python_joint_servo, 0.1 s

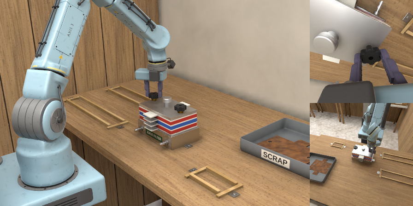R joints -33 32 -25 107 5 52 128, 529 120 139, 0 0 -100, -58 81 0, 35. Torso joints 522. Base. Camera -273 -1059 634, 52 78 -35, 82 -57 -5
arm.servo_j([-0.568, 0.565, -0.435, 1.874, 0.092, 0.901, 2.235])
arm.gripper.move(0.035)
torso.move(0.522)
base.move(0.000, 0.000, 0.000)

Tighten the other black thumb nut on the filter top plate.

arm.servo_j([-0.578, 0.560, -0.445, 1.882, 0.094, 0.892, 2.257])
arm.gripper.move(0.000)
